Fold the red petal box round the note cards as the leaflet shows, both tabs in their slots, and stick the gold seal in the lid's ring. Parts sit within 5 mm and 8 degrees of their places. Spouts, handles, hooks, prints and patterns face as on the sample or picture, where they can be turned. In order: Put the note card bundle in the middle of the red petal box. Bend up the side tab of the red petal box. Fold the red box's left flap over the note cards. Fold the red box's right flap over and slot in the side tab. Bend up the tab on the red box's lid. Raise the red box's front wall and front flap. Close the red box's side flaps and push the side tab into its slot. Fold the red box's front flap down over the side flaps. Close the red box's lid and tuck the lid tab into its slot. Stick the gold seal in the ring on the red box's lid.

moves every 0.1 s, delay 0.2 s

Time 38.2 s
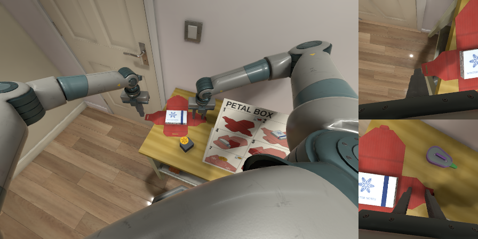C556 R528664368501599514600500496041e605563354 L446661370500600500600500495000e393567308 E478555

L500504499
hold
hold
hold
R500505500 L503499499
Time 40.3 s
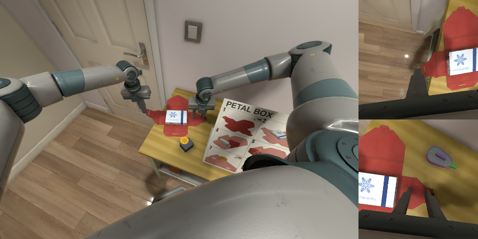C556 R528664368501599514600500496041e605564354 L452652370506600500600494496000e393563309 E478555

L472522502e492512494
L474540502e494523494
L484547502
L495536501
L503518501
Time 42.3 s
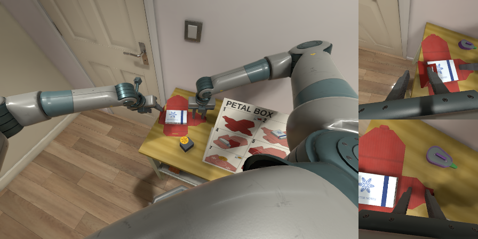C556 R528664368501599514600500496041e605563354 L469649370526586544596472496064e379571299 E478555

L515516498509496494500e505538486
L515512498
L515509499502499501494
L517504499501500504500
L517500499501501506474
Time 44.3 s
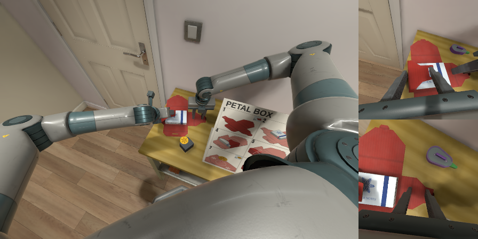C556 R528664368501599514600500496041e605564354 L482653369522576561597476496069e388587300 E478555

L487505500500500499497
L486512500499500491500
L490514500499500486500
L497513500500500484500e479518477
L504511499500500484494
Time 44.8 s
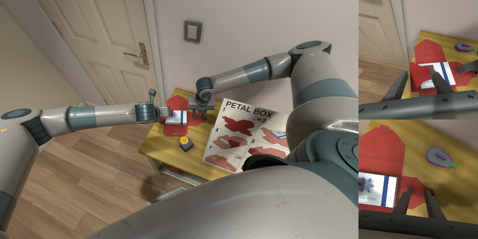C556 R527664368501599514600500496041e605564354 L478652369517578561598482496066e388585301 E478555

L509505499
L511501499500500496490
L511498499500500501500
L511500499500500502493
L509501499500500503500
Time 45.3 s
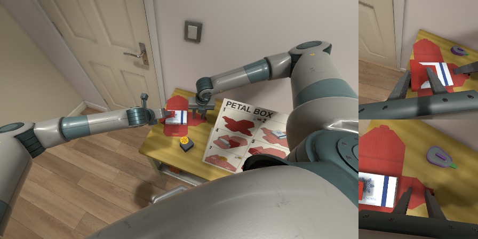C556 R528664368501599514600500496041e605564354 L479656369530574561594465496050e383591294 E478555

L507501499
L505501499500500502500
hold
hold
hold
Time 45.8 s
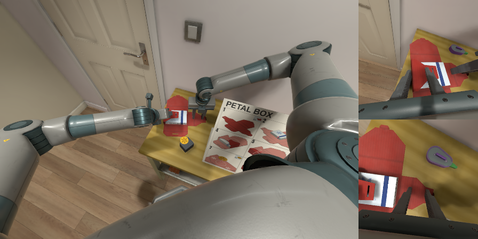C556 R528664368501599514600500496041e605564354 L483656369527575561595469496043e387592297 E478555

L500500500
hold
hold
L500500501
hold
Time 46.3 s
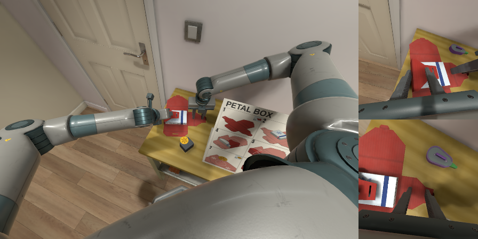C556 R528664368501599514600500496041e605564354 L483656369527575561595469496043e387592297 E478555

hold
L500500500
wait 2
L500506500
R500505500 L499511499
R500499499 L499511499
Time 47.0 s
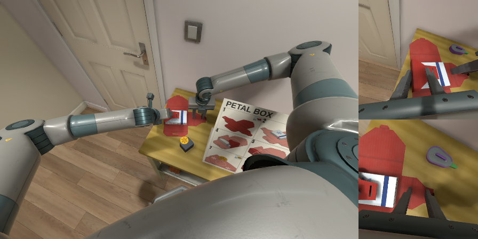C556 R528664368501599514600500496041e605564354 L483656369527575561595469496043e388592297 E478555

R500492498
R502489492499500500500
R505487484497500500488
R513488473494500500500
R521489468492500501470e522492487
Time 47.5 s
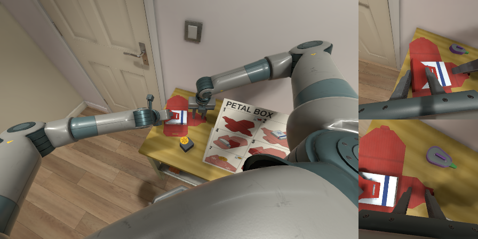C556 R528663368501599514600500496041e606563354 L484658369528574561595468496044e387593296 E478555

R532493473491500501500e531491481
R538499484492500501491e533491478 Le502497503
R533506494494500500500
R523511499496500500500
R511516500
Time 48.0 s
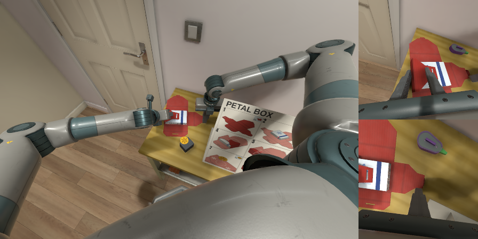C556 R537659358500600504600501496000e616560348 L484658369528574561595468496044e387593296 E478555

R504516501
R500512501
R499506500
hold
hold
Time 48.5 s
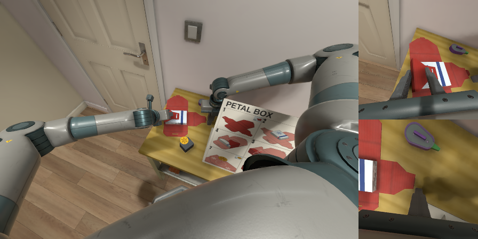C556 R543665358500600500600500496000e619561345 L483658369528574561595468496044e387593296 E478555

R496502500
R494502500
R492501500500500500500
R490501500500500501500
R492500500500500507500
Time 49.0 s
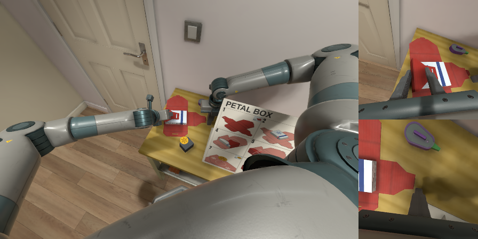C556 R543665358500600500600500496000e618561346 L483658369528574561595468496044e387593296 E478555

R494499500501500512500
R496496500501500514500
R496493500501500511500
R494488500
R493483500
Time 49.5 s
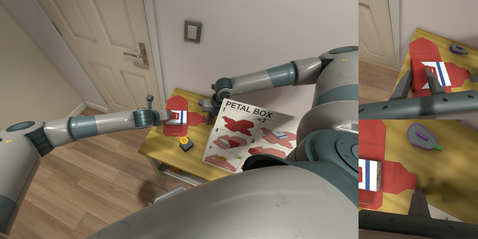C556 R541665358490599500599510495000e622562342 L483658369528574561595468496044e387593296 E478555

R490478500501500498500
R487476500500500495500
R483476501500500493500
R482477501500499493500e473490522
R491480500500499493500
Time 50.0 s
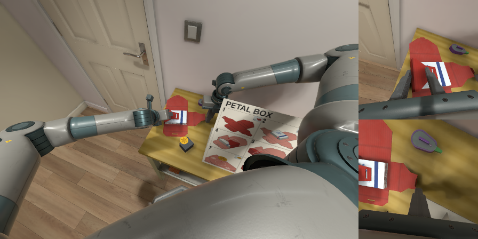C556 R539657358491600500599509495000e623560342 L483658369528574561595468496044e387593296 E478555

R504485500500499494500
R519500504
R527516509
R524533515
R515540520
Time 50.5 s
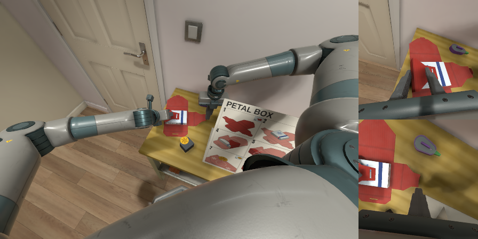C556 R540652359500600500600500496000e619556346 L484658369528574561595468496044e388593296 E478555

R502531519
R492516516
R489497509e488499509
R488484504e492493507
R485476501502500503500e500489502
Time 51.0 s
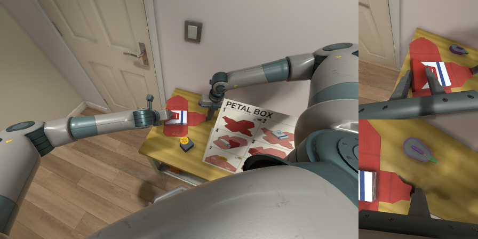C556 R543664366500600500600500496000e618561345 L483658369528574561595468496044e387593296 E478555

R480473500503500507500
R471474500504501512500
R463478501505501517510
R459485501506501520508
R463494501507501522526
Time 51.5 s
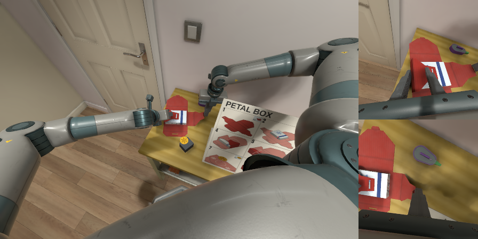C556 R536655367492600503600508495000e618558346 L483658369528574561595468496044e387593296 E478555

R469501501508502522500
R473508500507502521540
R476512499506502518526
R479513499504501514516
R482513500503501509500e496509502
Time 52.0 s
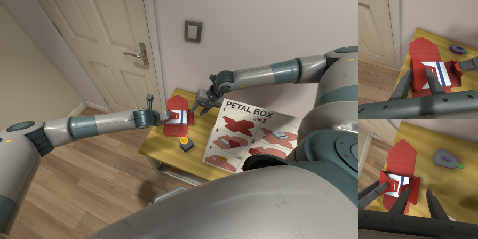C556 R522654368464592513593537496062e624561341 L483658369528574561595468496044e387593296 E478555

R484511500e492508506
R484505500501500500500
R483498500500500498492
R483494500500500496500
R483492500500500496493
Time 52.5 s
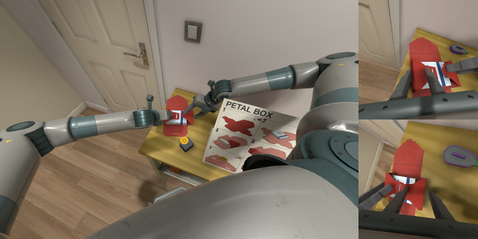C556 R515658368455588516589546496064e623565341 L483658369528574561595468496044e387593296 E478555

R483493500500500496500
R486494500500500497496
L499502499
L499499499
R499498499 L499496499
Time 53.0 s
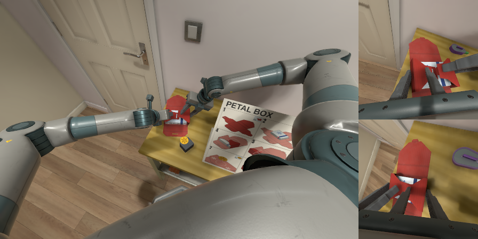C556 R509656368460590516591541496047e616566347 L483658369528574561595468496044e387593296 E478555

L500494499
L500494499
hold
hold
hold
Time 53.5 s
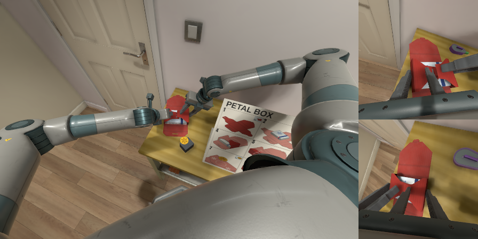C556 R509656368460590516591541496047e615566347 L483656368527575560595469496043e387591296 E478555

hold
hold
hold
L499498498
hold
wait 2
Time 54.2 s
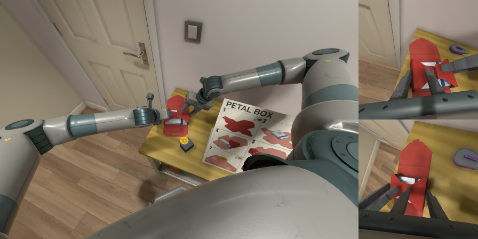C556 R509656368460590516591541496047e615566347 L483656368527575560595469496043e387591297 E478555

R499500499
R499501499
R499503499
R498503499
R498504499
R498503499
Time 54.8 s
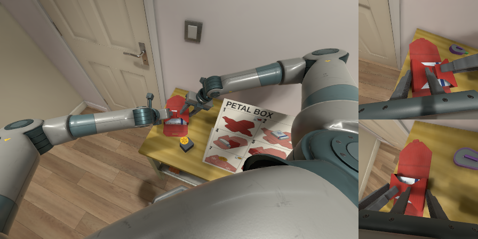C556 R509656368460590516591541496047e615566347 L483656368527575561595469496043e387591297 E478555

R499504499
R499504499
hold
hold
hold
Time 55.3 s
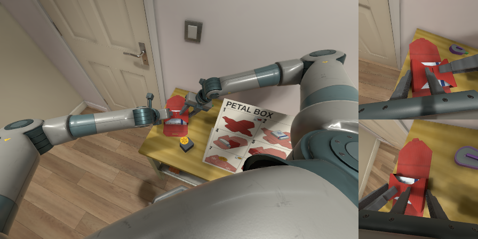C556 R508658368460590516591541496047e614567347 L483656368527575561595469496043e387591297 E478555

R496501495498499499500 L496499494
R492501490496498500500 L492499489
R485502482494496500500e486498510 L486499482
R480502476491496500500 L481499477
R477501472490495500500 L478499473e477499482
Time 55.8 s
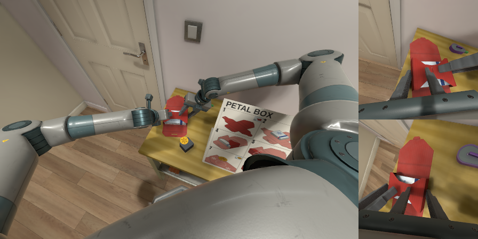C556 R507658367460591513591541496048e613567348 L482656366527575561595469496043e386591296 E478555

R477501471489495500500 L477499473e476498481
R479500474490495500500 L480499476e479497483
R483500478491496500500 L484499480
R489500485 L490499487
hold
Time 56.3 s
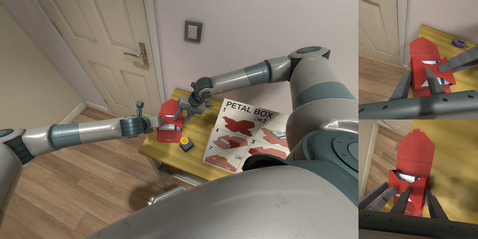C556 R498659357459591498591541497048e606567353 L474656357527575561595469496043e377592288 E478555

L498499497
hold
hold
R500495502500497500500
R501489506501493499500
R502478514503487498500
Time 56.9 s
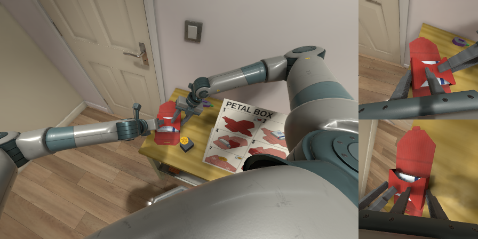C556 R497659355459591495591541496048e604567354 L472656354527575561595469496043e374592286 E478555

R503472519505482496507
R501474523505479496500
R499482525506477495497
R496493526505477495500
R494500527506477495494
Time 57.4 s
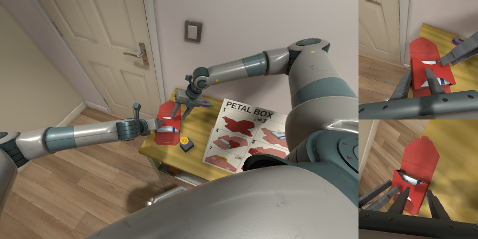C556 R497651360463593492591538515054e602561355 L472656354527575561595469496043e375592286 E478555

R493505527506477496500
R493506527506477496494e470499512 L500498500
R494506526506477496500e468498512 L499491504501502501500
R493506526506477495495 L499482510502505502503
R493506526506477495500 L500474521504509504500
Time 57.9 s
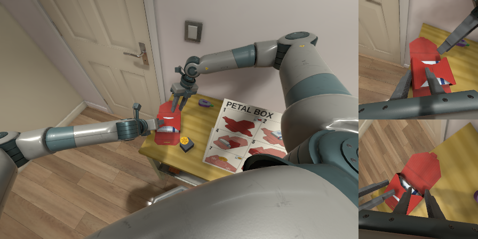C556 R496651372473595488583530547040e593559360 L472656354527575560595469496043e375592286 E478555

R493506527506477495494 L503472529506512506506e503466519
R493506527506477496500 L509481536508516509500
R493506527507477496494 L516492539509518510497
R493506527507476496500 L520502540509519510500
R493506526507477496495 L521506540509520510497e526482526
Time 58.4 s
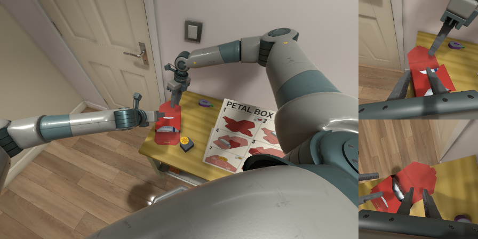C556 R493654383483598488565520573029e580559364 L473648363530573561595476482050e375581291 E478555

R494506526506477495500 L520507539509520510500e526481525
R493506526506477495494 L519507537509519510497e529482525
R493506527506477495500 L515514528507515508500e525494518
R493505527506477496496 L510521519505510505500e520505511
R494505526506477496500 L505528508503505503500e514516504
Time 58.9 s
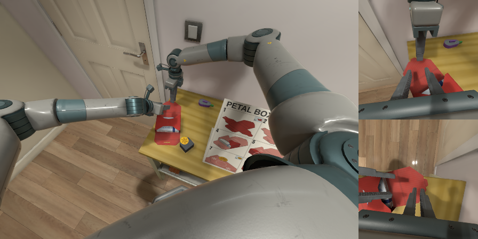C556 R490657394492599492538510592012e568560366 L481650380536570561589494454041e385574302 E478555

R493506524506479496495 L502529502
R495511517505484497500 L501526499
R497516510 L499520499
R498517503502496499500 L500512499
R499514501
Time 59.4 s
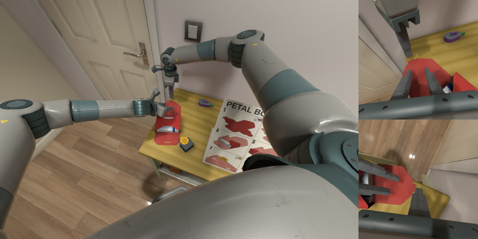C556 R487660405499600499508501600000e558562367 L484660385538570561584500446041e391579304 E478555

hold
R500504499
hold
hold
R499501495 L498505498
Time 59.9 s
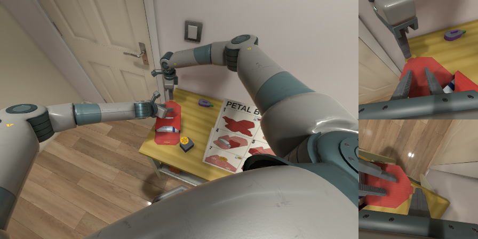C556 R487665407500600500504500600000e555565367 L484662386539569561584500446041e392582304 E478555

R498501492
R498501489499500500500
R498501489
R499501492498499500500
R499500494497499500500
R499499494492500500500
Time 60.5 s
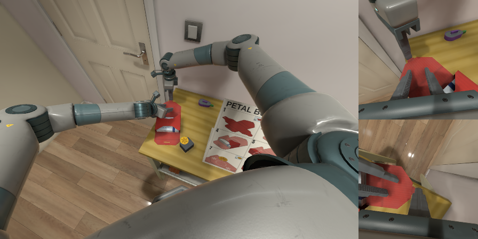C556 R487665405500600500504500600000e556564367 L484662386539569561584500446041e391582303 E478555

R499497494488500500500
R499496494488500501500
R499495494493500501500
R499494493500500500500
R499495491505500500500
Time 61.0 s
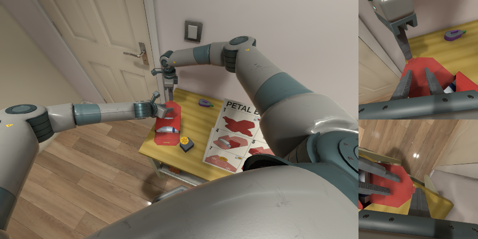C556 R487664404500600491504509600000e554566366 L484662385539569561584500446041e391582303 E478555

R499497490507500500500
R499500489507500500500
R499503489506500500500
R499504490505500500500
hold
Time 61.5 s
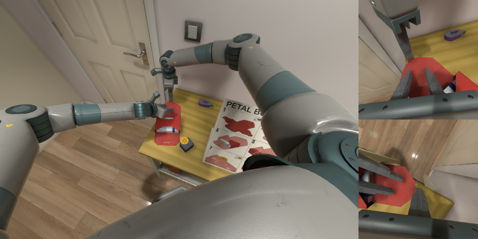C556 R486663402500600496504504600000e557564367 L484662386539569561584500446041e391582303 E478555

R500499496
R500492499
R500485500
R500486500
hold
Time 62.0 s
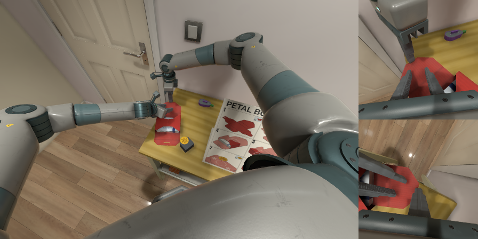C556 R486663400500600501504499600000e559563367 L484662386539569561584500446041e391582303 E478555

R500496499
hold
hold
hold
hold
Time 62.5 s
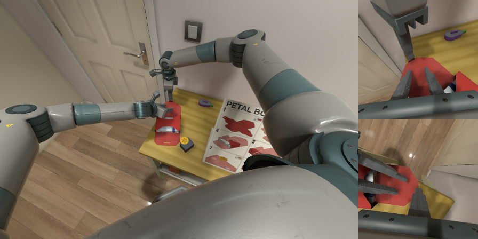C556 R486660400499600500504500600000e559561367 L484662386539569561584500446041e391582303 E478555

hold
L499498498
L499490497
L498481494498502502500e498475507
R500499498 L498473489498504503500e496462509
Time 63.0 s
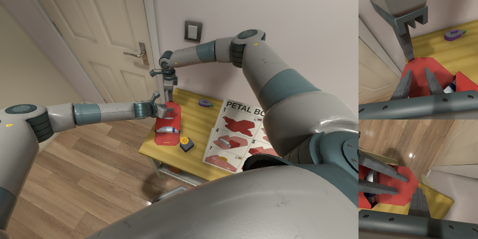C556 R486660400500600500504500600000e559561367 L484662385539569561584500446041e391582303 E478555

R498498495500500503500 L496465479496509506500e493444510
R495499491500500508510 L495462471495512509500e496432511
R491499485501500514507 L494466466494516511500e500424511
R487498479501500519515e536507495 L494478463493518512500
R485497475501500523500 L493489463492519513500
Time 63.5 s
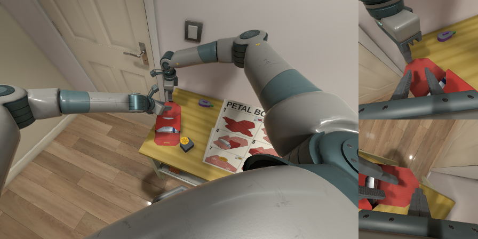C556 R486660398495600500504500600010e561561366 L483651379539574555579504438041e389566305 E478555

R483496474501500525521 L491495464492519513500e517442508
R483497473501500525500 L491499464492519513500e517454506
R483497474501500525511 L491501464492519512500e515465504
R486501478500500521500 L492501463492519512500e513472503
R489506483500500517505 L492501463492519512500e509482502
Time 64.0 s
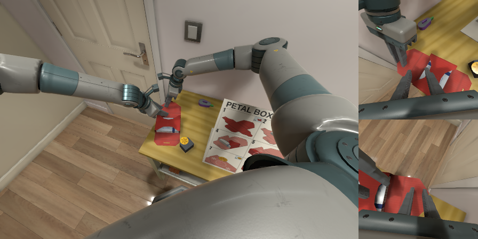C556 R479660389464593502504499600036e578565364 L479647364537586536559509419041e392541309 E478555

R493512489500500510500 L492501463492519512500e505491501
R496514493 L491501463492519512500e503498501
R498510497 L492501463492519513500e504499502
R499505498 L492500463492519513500e509497504
R500504498500500500500 L493502462492519513500e515494506
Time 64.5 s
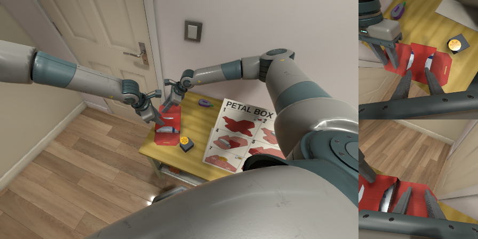C556 R475663384447585502504500600041e587573360 L476647350529594518533507406041e395532309 E478555

L492506460493518513500e518493507
L493515455494517514500e524496510
L493523450496515514476e523506511
L495530450497513513500e521520512
L496531455498510511460e513533510
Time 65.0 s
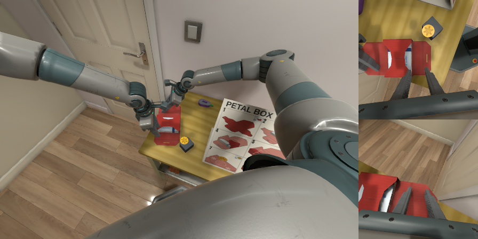C556 R475663384446584502504500600041e587573360 L473650334513599503507502400041e400530311 E478555

L497529470499506508500e508534508
L499526484e504532505
L499521494e502521503
L500516498
L499508499
